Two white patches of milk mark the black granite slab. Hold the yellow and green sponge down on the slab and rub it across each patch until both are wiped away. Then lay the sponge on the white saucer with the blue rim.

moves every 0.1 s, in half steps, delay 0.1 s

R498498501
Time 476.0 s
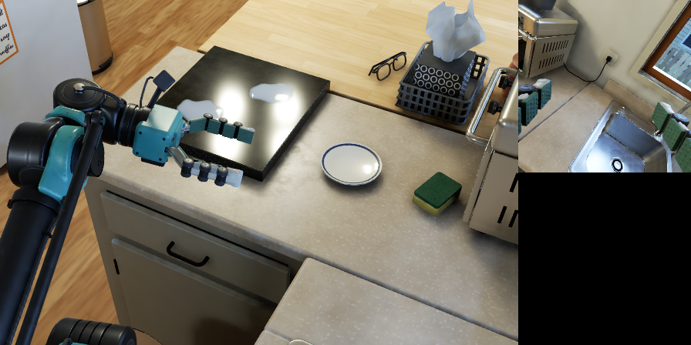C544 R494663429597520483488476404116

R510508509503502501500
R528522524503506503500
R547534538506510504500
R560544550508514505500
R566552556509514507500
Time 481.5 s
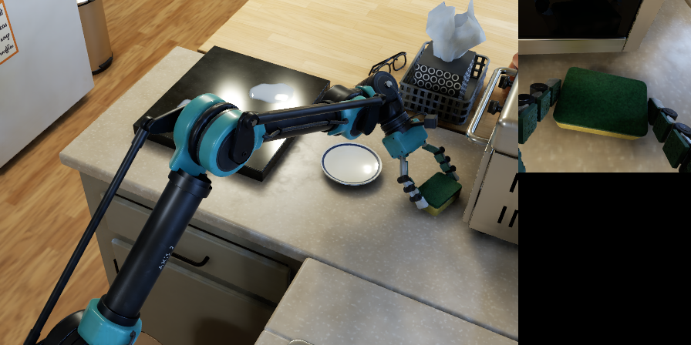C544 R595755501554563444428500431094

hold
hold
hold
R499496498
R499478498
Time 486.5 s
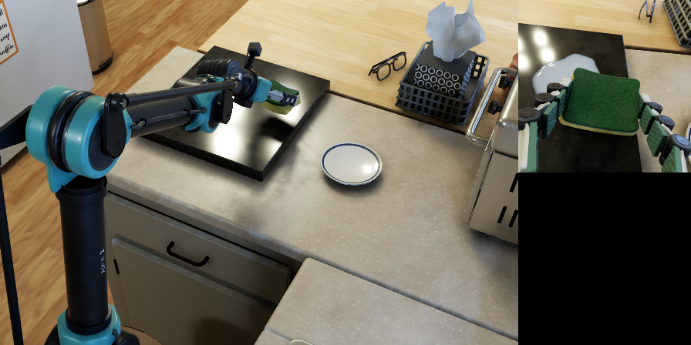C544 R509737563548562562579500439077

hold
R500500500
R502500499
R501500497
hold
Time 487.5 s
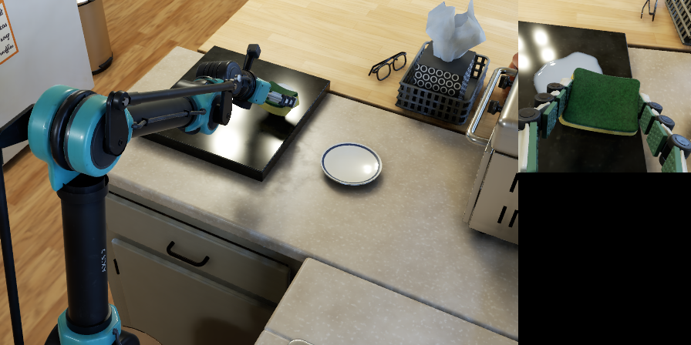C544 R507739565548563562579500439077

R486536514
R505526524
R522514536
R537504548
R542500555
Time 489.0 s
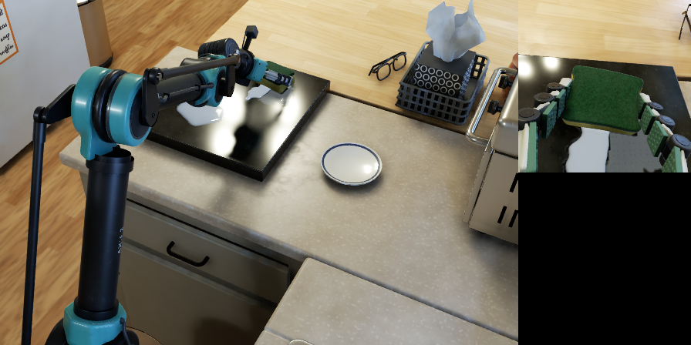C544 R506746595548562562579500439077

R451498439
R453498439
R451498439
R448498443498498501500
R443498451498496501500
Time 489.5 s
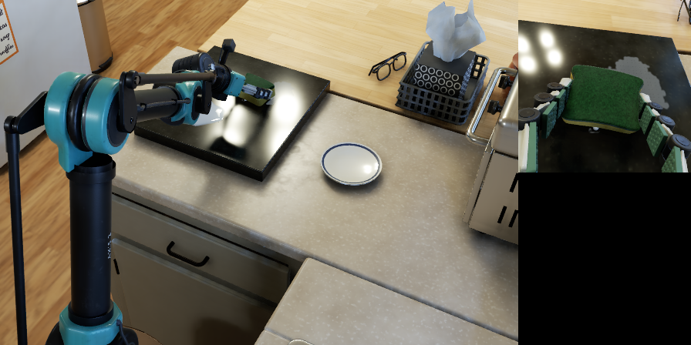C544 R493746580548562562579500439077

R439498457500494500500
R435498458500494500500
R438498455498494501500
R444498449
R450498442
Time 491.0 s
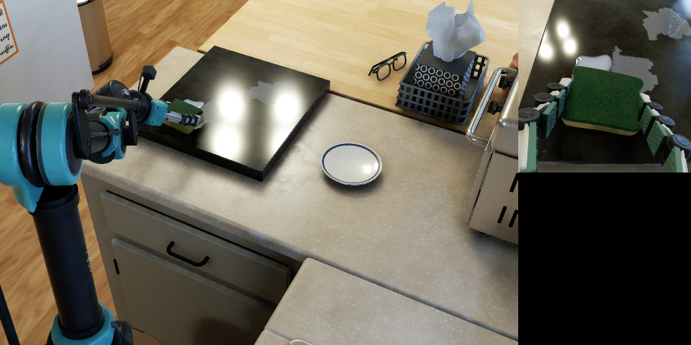C544 R450746557545562564582500443077

R520500565
R537500563
R542498561
R542496559
R540486553
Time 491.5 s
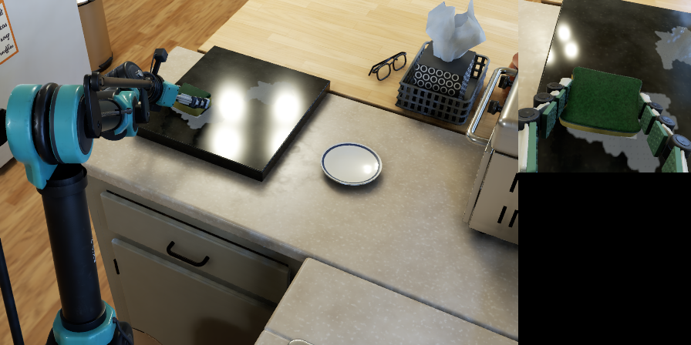C544 R457746574545563564582500443077

R535468542
R531434518
R524408495
R523412483
R523432483
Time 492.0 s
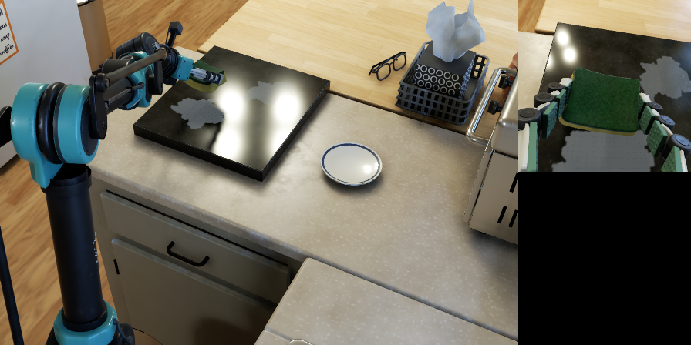C544 R465732580544563564582500443077

R515460488
hold
hold
hold
R525496482500504500500
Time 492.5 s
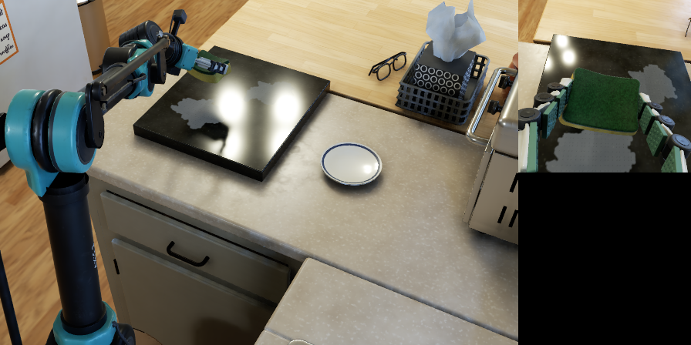C544 R467725578544563564582500443077

R554494462500508500500
R576492447500512500500
R587494441500514500500
R590494438500514500500
R592494437500516500500
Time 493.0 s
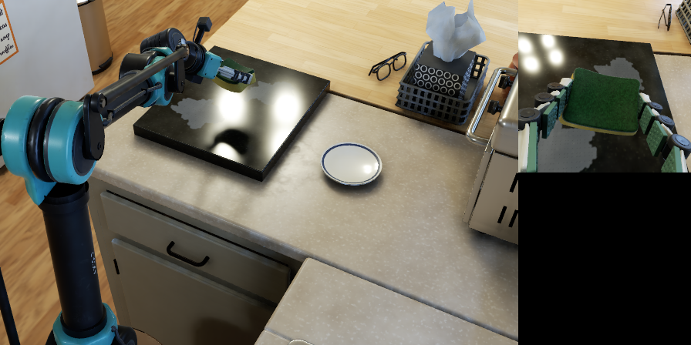C544 R485725567550563560577500436077

R592496437500516500500
R592500439499516498500
R592502437497516499500
R592504437498516501500
R592508437500516500500
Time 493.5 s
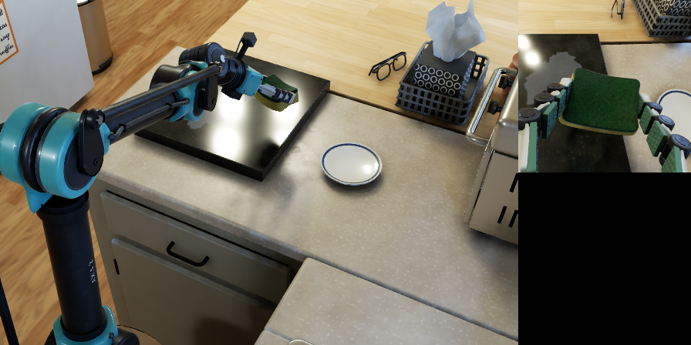C544 R510725551557563552567500426077

R591514440499516498500
R589520441499516498500
R587526441500516500500
R585532442498516501500
R579538444498516501500
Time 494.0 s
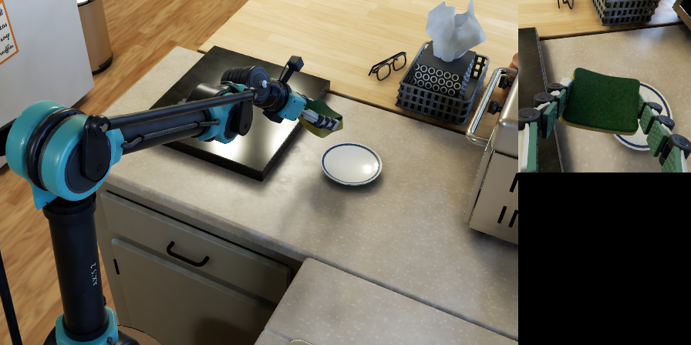C544 R534731535563564544557501418077

R566540455498514501500
R549536466499510498500
R527520481499506498500
hold
hold
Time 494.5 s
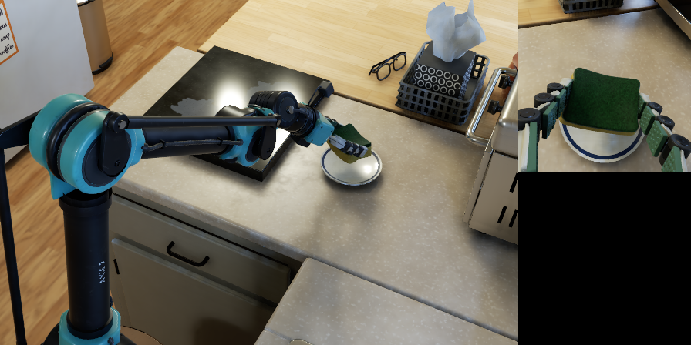C544 R548740526567564538549500413077

hold
R497498499
hold
R503506497
R510520492
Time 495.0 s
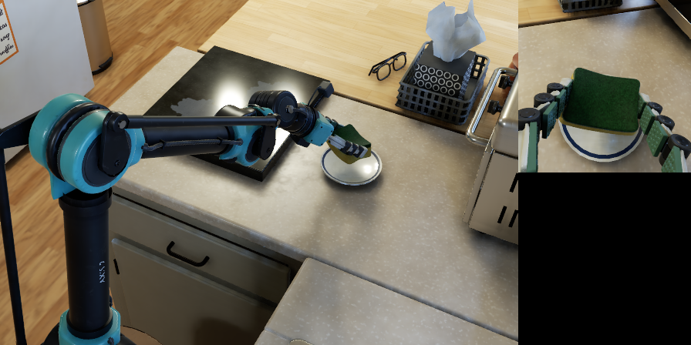C544 R548740526567564538549500413077

R512532491
R508534493
R504532494
R501528497
R497520499
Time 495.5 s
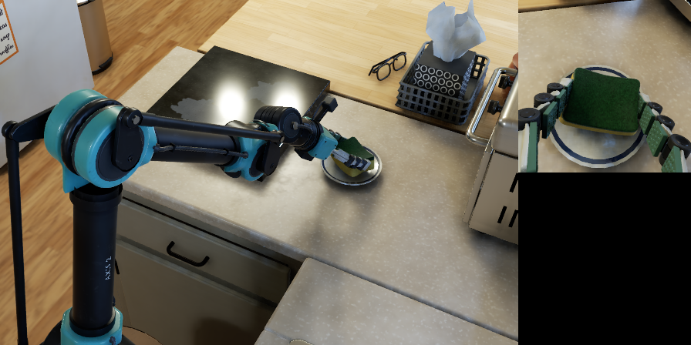C544 R550749524567564538549500413077

hold
hold
hold
R499498498500500500539
hold
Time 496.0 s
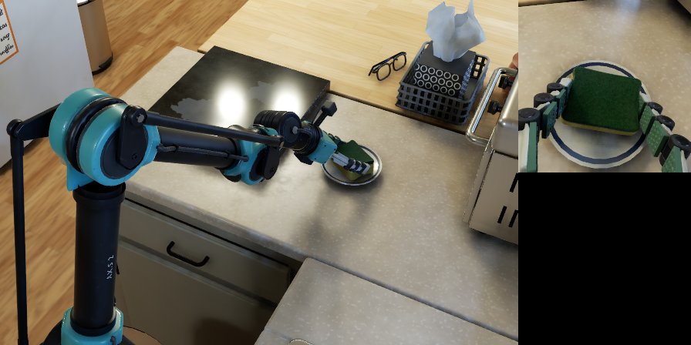C544 R550751524567564538549500413077

hold
hold
hold
hold
hold
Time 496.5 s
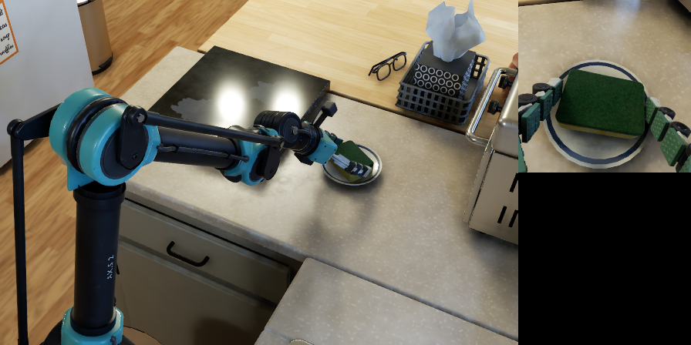C544 R550751524567564538549500413104

hold
hold
hold
R492486497
R482464492
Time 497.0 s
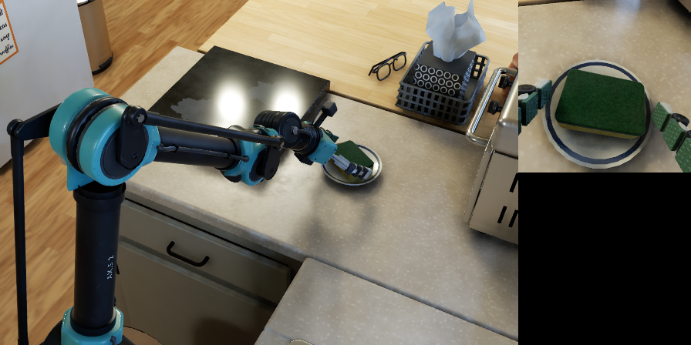C544 R550751524567564538549500413116

R468442482
R454424475
R445416467500500500500
R440418465
R446428469
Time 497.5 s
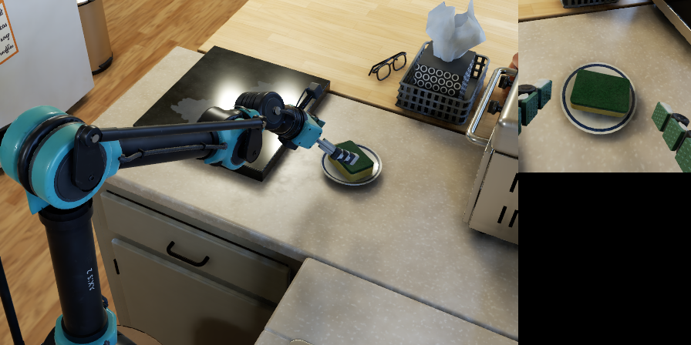C544 R539734518567564537549500413116

R457442476
R473462485
hold
R497496499
hold
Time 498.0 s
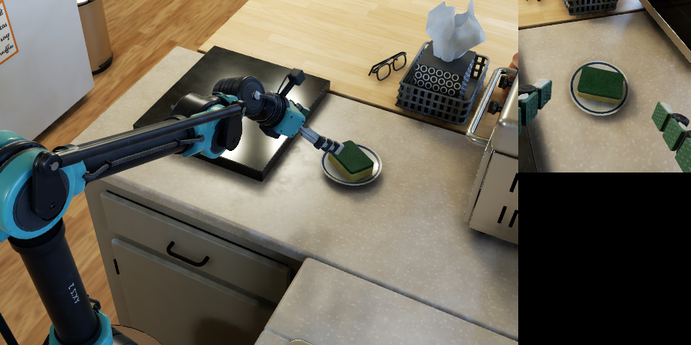C544 R532723514567564538549500413116

hold
hold
hold
hold
hold
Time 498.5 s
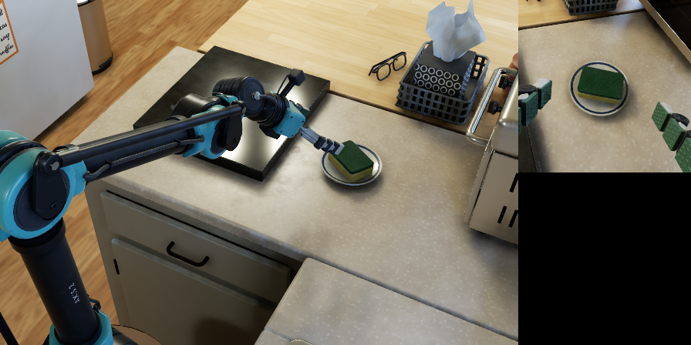C544 R532724514567564538549500413116

hold
hold
hold
hold
hold
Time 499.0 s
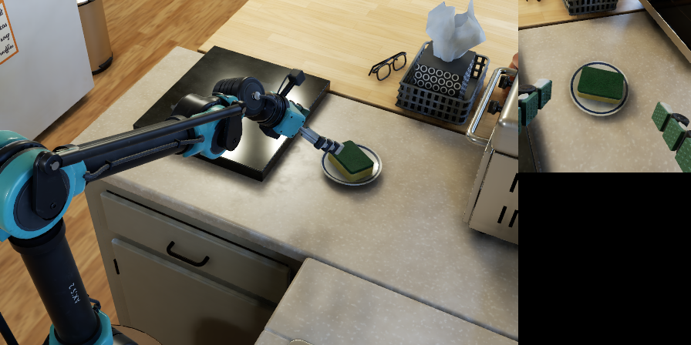C544 R532724514567564538549500413116

hold
hold
hold
hold
hold
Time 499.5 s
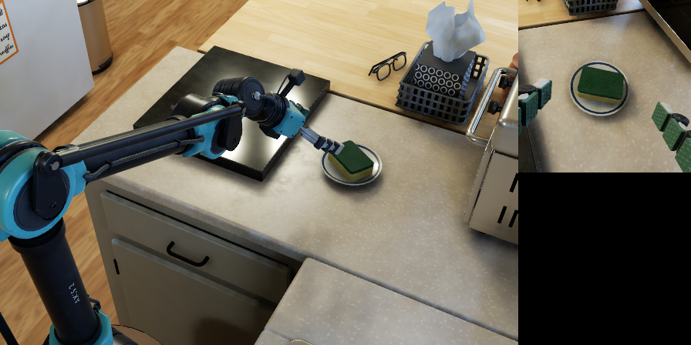C544 R532724514567564538549500413116

done
